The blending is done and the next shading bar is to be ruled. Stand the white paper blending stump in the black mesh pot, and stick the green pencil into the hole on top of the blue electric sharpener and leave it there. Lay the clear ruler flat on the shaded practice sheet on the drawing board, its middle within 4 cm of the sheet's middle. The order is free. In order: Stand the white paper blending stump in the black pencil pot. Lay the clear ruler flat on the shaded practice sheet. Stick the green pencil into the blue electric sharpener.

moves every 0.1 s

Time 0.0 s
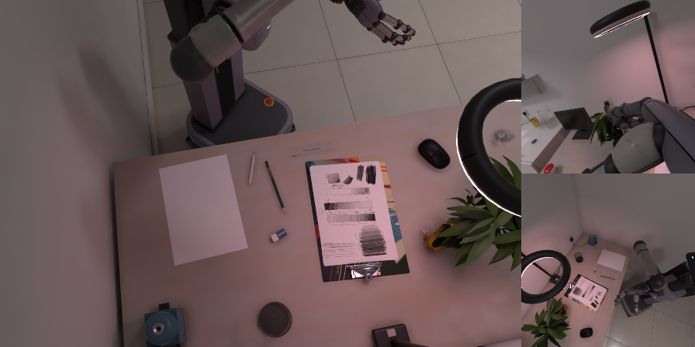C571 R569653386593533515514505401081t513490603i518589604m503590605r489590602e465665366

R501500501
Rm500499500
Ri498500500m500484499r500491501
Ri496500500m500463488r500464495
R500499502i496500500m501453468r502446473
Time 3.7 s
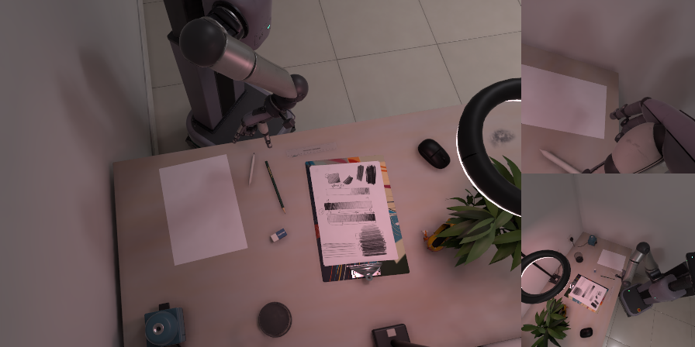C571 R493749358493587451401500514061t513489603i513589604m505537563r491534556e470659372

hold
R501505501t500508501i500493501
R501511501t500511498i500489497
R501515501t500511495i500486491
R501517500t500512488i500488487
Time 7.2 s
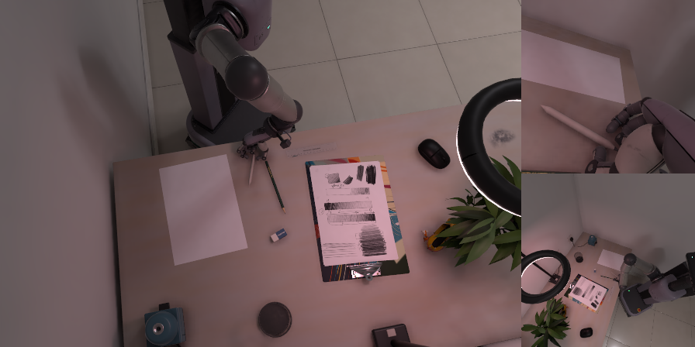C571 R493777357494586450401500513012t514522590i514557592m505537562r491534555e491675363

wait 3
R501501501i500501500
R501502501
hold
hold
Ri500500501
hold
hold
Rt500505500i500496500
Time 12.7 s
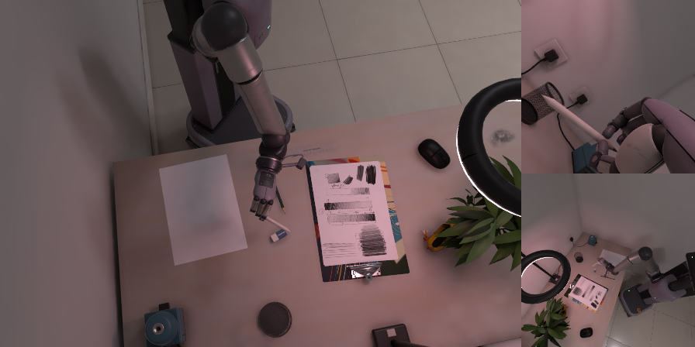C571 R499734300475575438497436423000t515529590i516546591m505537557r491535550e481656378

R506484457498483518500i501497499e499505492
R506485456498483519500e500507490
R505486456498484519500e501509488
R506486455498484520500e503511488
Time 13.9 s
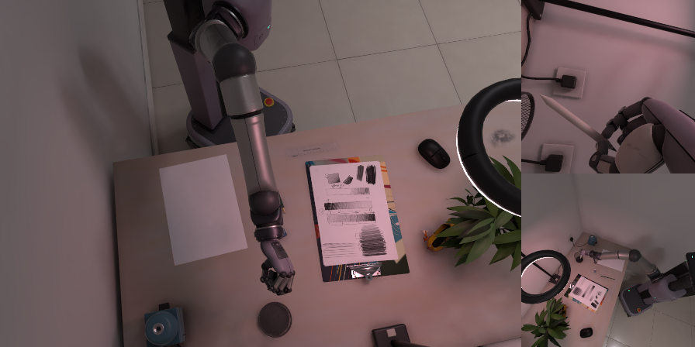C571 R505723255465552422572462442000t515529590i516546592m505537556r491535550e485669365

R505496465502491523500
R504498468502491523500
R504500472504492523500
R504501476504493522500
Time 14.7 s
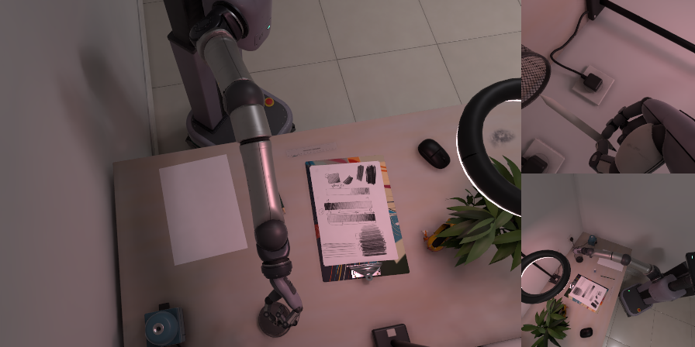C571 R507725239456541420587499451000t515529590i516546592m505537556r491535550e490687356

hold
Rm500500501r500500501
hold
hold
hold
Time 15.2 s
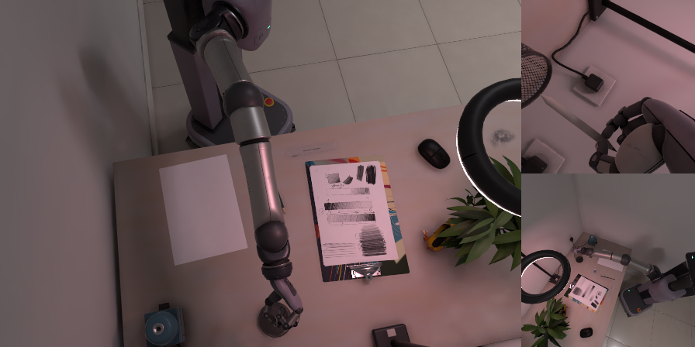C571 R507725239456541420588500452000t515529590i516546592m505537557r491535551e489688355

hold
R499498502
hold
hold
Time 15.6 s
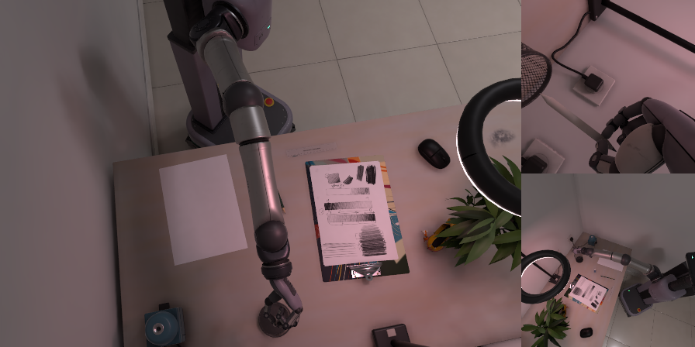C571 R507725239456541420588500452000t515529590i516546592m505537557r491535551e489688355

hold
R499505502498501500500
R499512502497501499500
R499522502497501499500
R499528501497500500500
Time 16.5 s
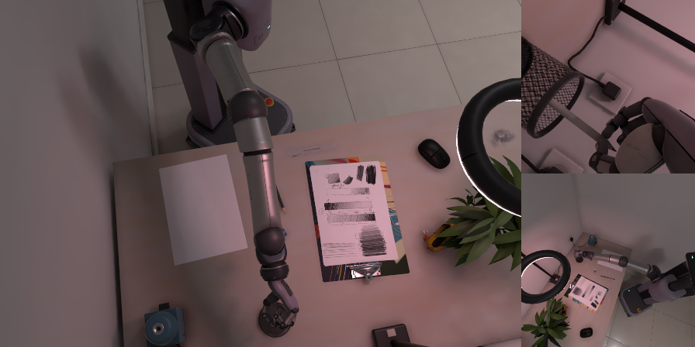C571 R506739239455538419587498451000t515529590i516546592m505537557r491535551e491695354

R499528499
R498524500
R499519500
R499515500
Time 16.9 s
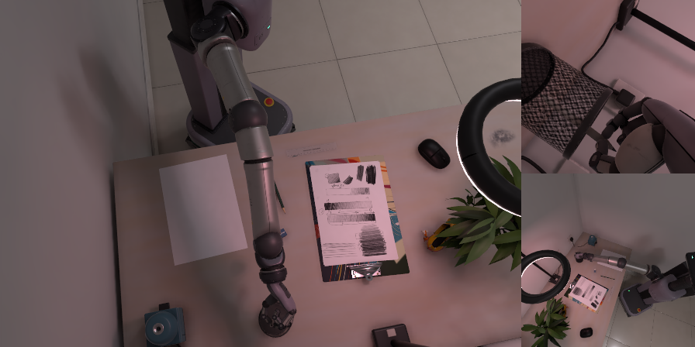C571 R506748238455538419587498451000t515529590i516546592m505537557r491535551e492702352

hold
R500503501
hold
hold
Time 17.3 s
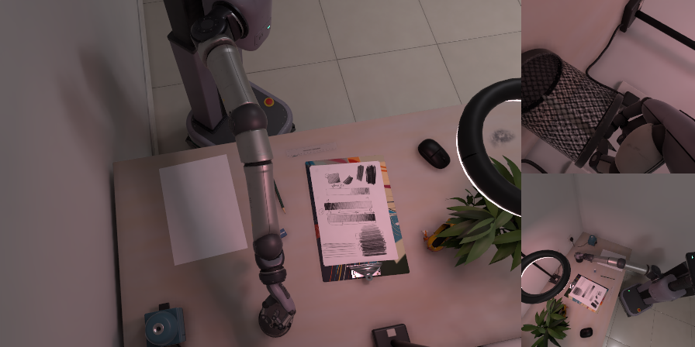C571 R506751238456538419587498451000t515529590i516546592m505537557r491535551e492704352

Rt500502500i500498499
Rt500501500i500499500
Rt500499500i500501500
Rt500498500i500502500
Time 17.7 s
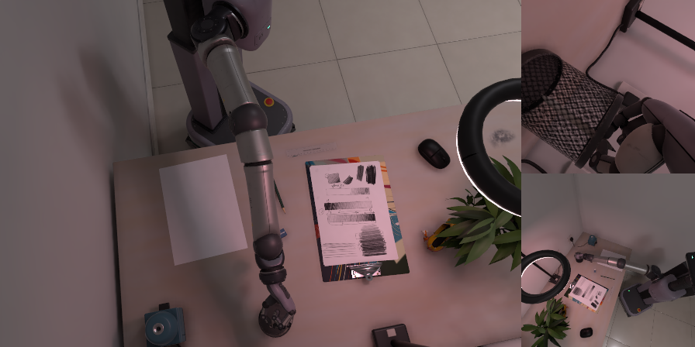C571 R506751238456538419587498451000t515529591i516546592m505537557r491535551e492704352

Rt500496500i500504500
Rt500496500i500507500m500500501r500500501
Rt500498500i499505500m500500503r500499503
Rm500500504r500499503
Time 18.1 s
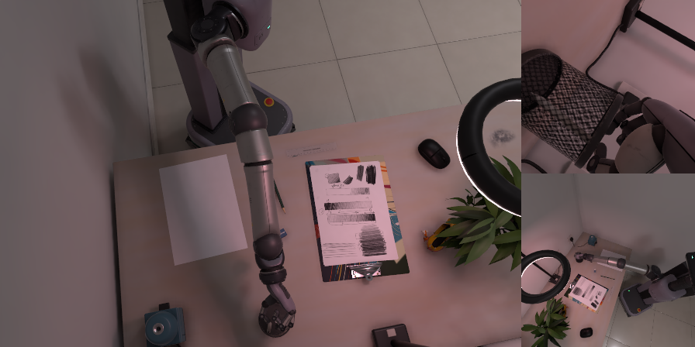C571 R506751238456538419587498451007t515525591i516552592m505536559r491534552e492704352

R500498502t499500500m500500504r500499503
R500492504
R502484508
R505477516501500499500m500500501r500500501
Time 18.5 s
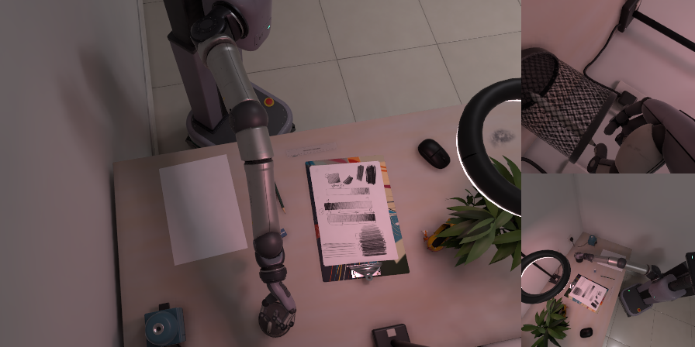C571 R506748239456538419587498451007t514525591i515553592m505536562r491534555e492702352

R508474526502501497500
R509476535505504493500
R510479541509506488500t500501500
R510484546512508484500
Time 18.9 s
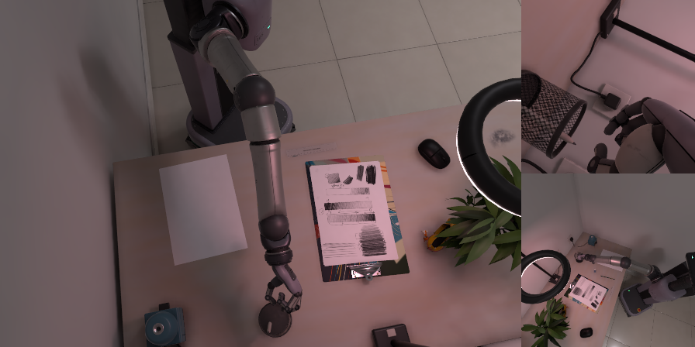C571 R509741250456547423585494448006t514526591i515553592m505536562r491534555e496687358

R511489550513509482500e502455527
R512493554514509482500
R513497558514509482500
R514500561514509481500
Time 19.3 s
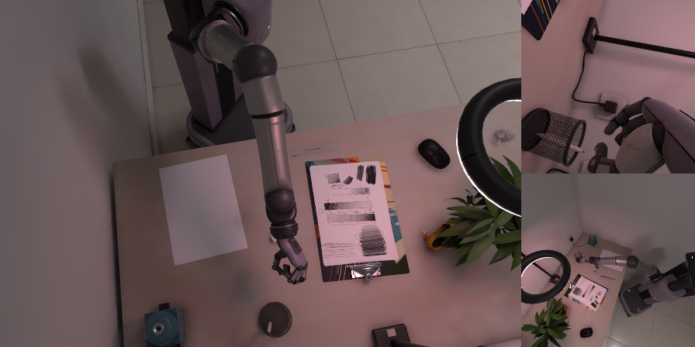C571 R513740268461566436577485438006t514526591i515553592m505536562r491534555e496672368

R515503564514509481500
R516506566514509481500
R516508567514509482500
R516510567514508482500
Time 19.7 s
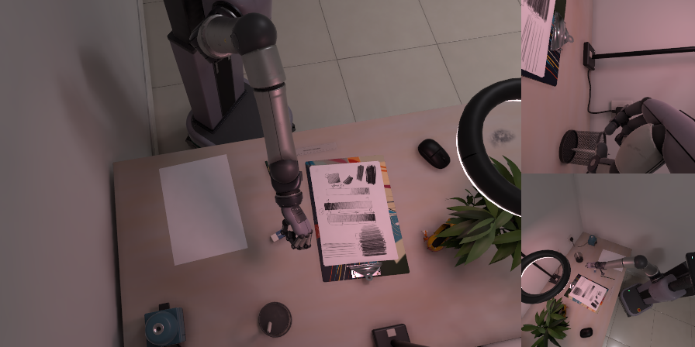C571 R519743290472582451567480428006t514526591i515553592m505536562r491534555e496662378

R516512567514508482500
R516513567514508482500
R516515566514508483500
R516516566513508483500e485487511
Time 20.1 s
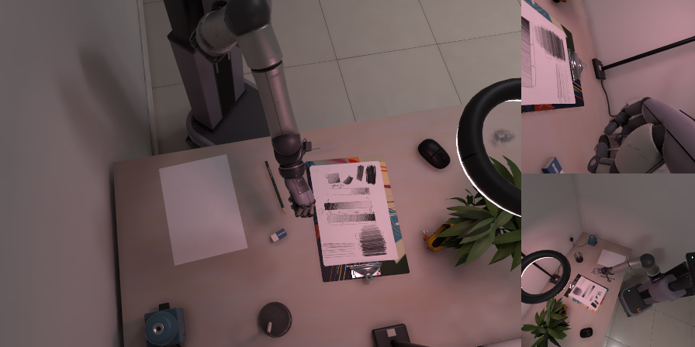C571 R524748312486593466556479420006t514526591i515553592m505536562r491534555e492655386

R516518565513508483500e482490504
R516519565514509482500e479494497
R515520564514509482500e479498491
R515520562514508481500e480503484
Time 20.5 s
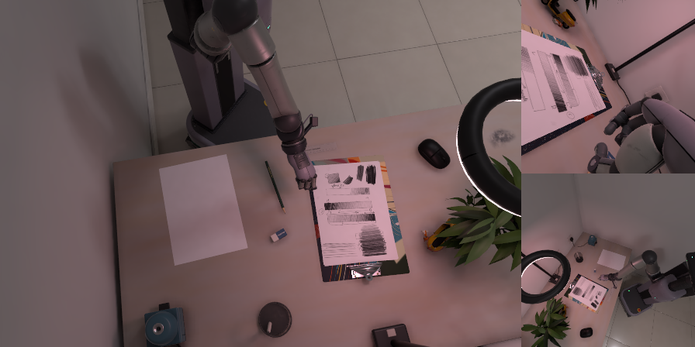C571 R530754333503598481543482412006t514526591i515553592m505536562r491534555e486653386

R514521559514508481500e482508477
R514522555514508481500e484514471
R513522551514509481500e487521466
R512522546514508481500
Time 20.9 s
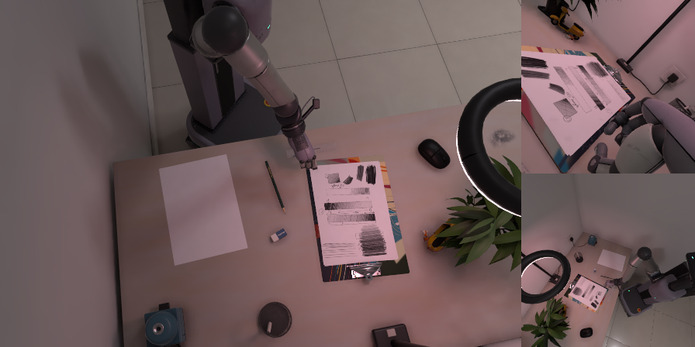C571 R535762352523597495531488406006t514526591i515553592m505536562r491534555e481656377

R510522541514508481500
R509522535514508482500
R507521529513508483500
R506520521509506487500
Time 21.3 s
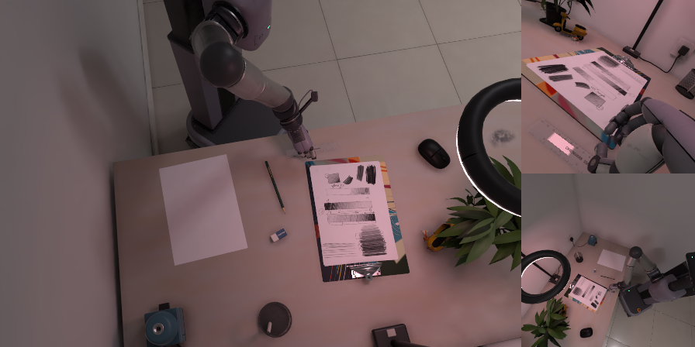C571 R538769363542591507521498402006t514526591i515553592m505536562r491534555e479667365

R504518515506504492500
R503512509
hold
R501502502
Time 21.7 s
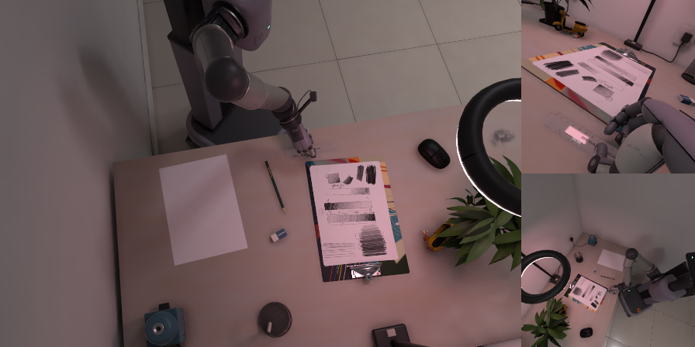C571 R539773366546588509518500402006t514526591i515553592m505536562r491534555e481674360

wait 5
R500500500
hold
hold
hold
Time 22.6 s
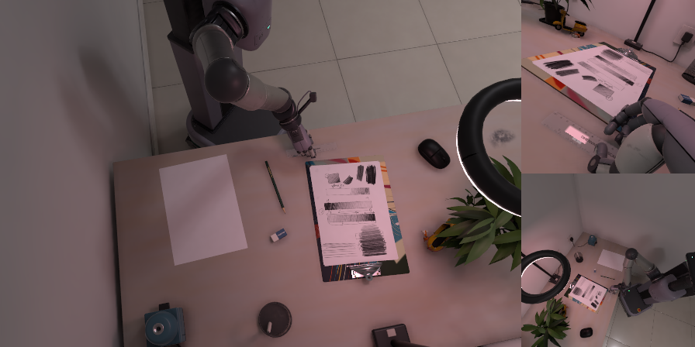C571 R539773366546588509518500402006t514526591i515553592m505536562r491534555e481674360

R501504500499499500500t500496500i499504500
R501507500499498500500t499488500i498513499
R501510500t499488501
R501511500t499490501
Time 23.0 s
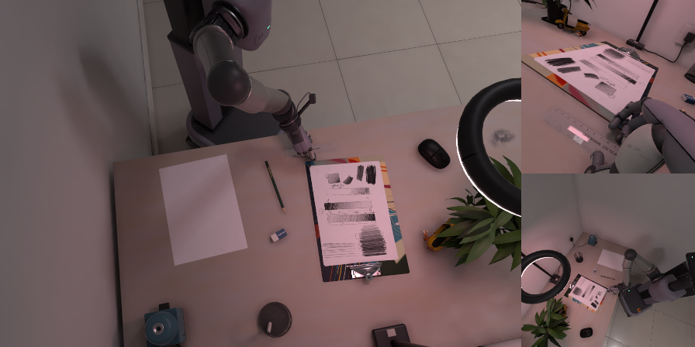C571 R540776365546588509520500402022t514516591i513564591m505536562r491534555e482676359

R500510500t499496500
R500507501
R500504501
hold
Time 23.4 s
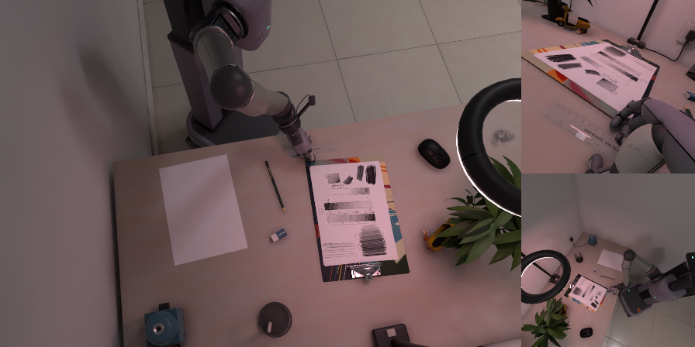C571 R540778365546588509520500402025t514513590i513566591m505536562r491534555e483678358

Rt499499500
hold
hold
Rt500504500i501495500
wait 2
Ri500496500
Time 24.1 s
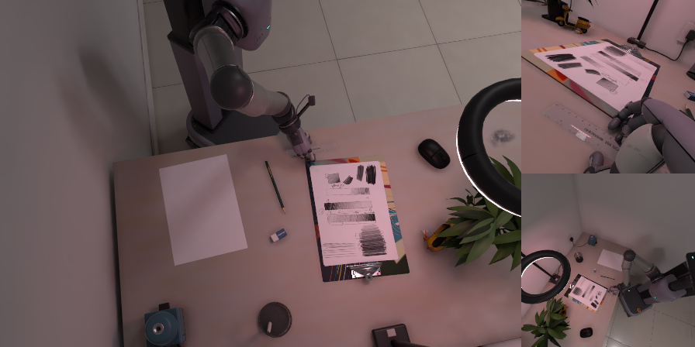C571 R540778365546588509520500402020t515516590i514561591m505536562r491534555e483678358

Ri500496501
Rt499502501i500496501
Rt499504501i500496501
Rt499505500i500495500
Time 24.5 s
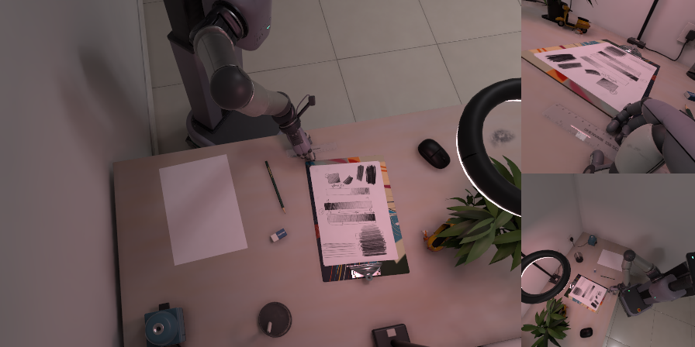C571 R540778365546588509520500402017t515517591i514557592m505536562r491534555e483678358

Ri501495500
Rt500504500i501495500
Rt499500500i500499500
Rt499503499i500497498m500500498r500500499
Rt499504499i500496498m500500497r500500497
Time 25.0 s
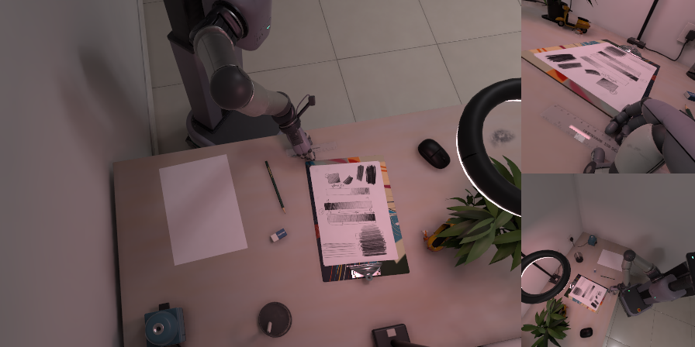C571 R540778365546588509520500402013t515520591i515554592m505536561r491534555e483678358

Ri501495498
Rm500500497
Rm500500497r500500498
hold
Rm500500497r500500498
R501501500
R502496498r500501498
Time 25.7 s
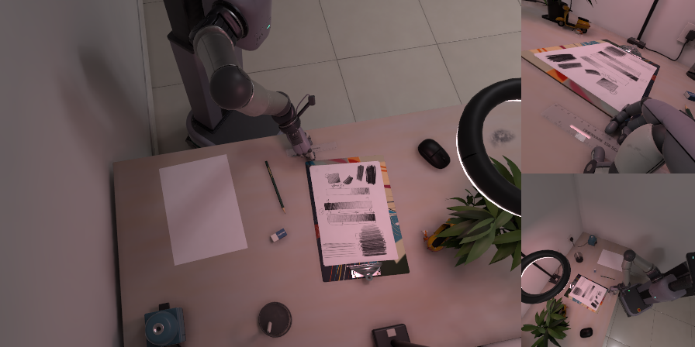C571 R540778365546588509520500402012t515521591i515555592m505537555r491534550e483678358

R504490495
R508484488m500501499
R512480479500501500500t499501498i500496498m500501500r500501500
R518480468500502500500m500500501
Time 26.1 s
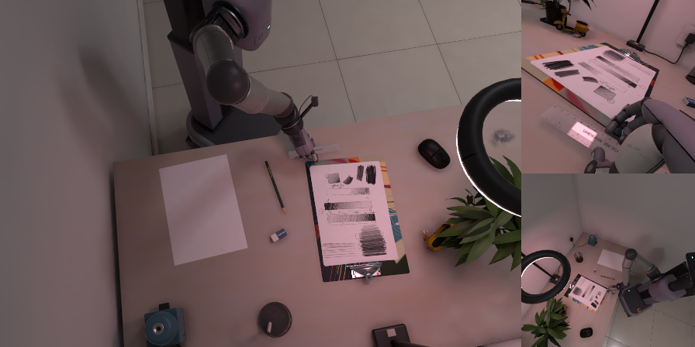C571 R542774362546588509520500402013t515521591i515554592m505537554r491535549e481674360

R524482458500504500500m500500502r500500501
R529485449500504500500t500502499
R533489444500504500500
R533493442500504500500
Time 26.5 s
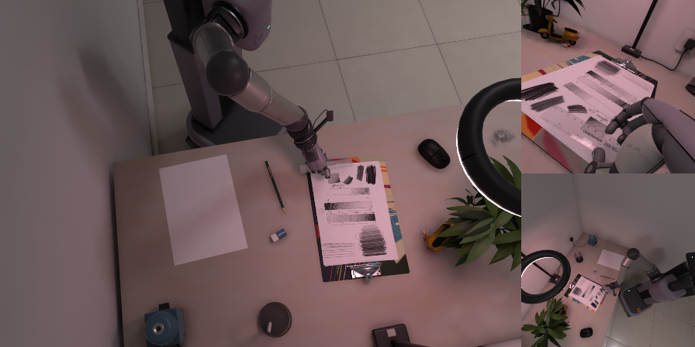C571 R550769346546588507516500401013t514520591i514554592m505537556r491535550e482671363

R532497443499504500500
R530500447499504500500
R528502452499503500500i501495498
R524506459499503499500t500503498
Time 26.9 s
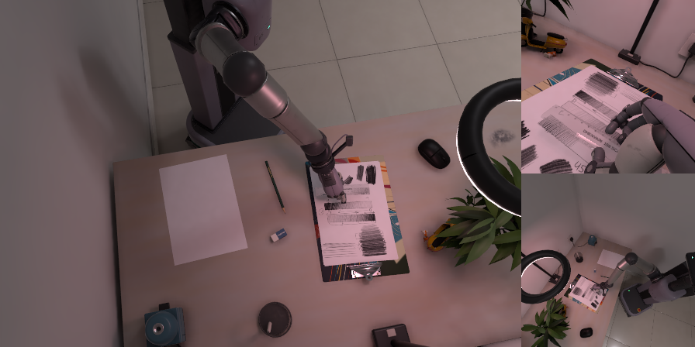C571 R561769328546589505511500401013t515521591i514554592m505537556r491535550e491674364

R520509465500503499500m500500499r500500499
R514513474t500504498
R510515483499502500500m500500498r500501499
R505514491499501500500t499502498i500496498m500500499
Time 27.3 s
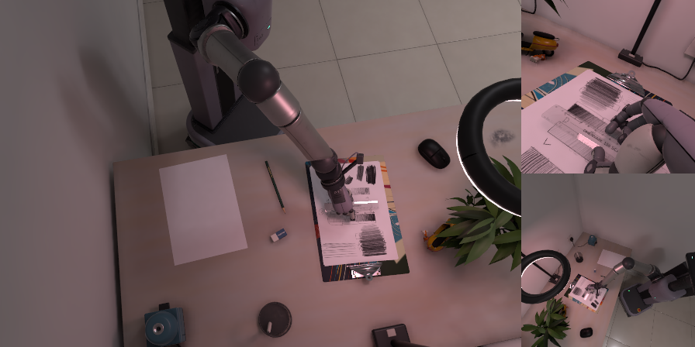C571 R566773318547588504509500400013t515521591i515555592m505537555r491535549e498680363

R503512496m500500501
R501507499t499501499r500499501
hold
Rm500500501
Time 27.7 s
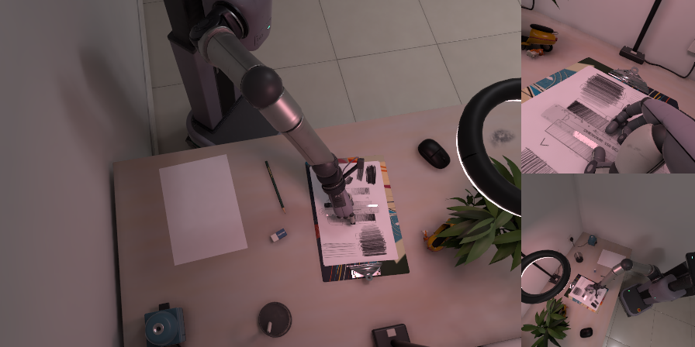C571 R567776317547588504508500400013t515521591i514555592m505537556r491535550e499683362

hold
hold
Ri500498499
Rt500501500i500500501
Rt500498500i500502500
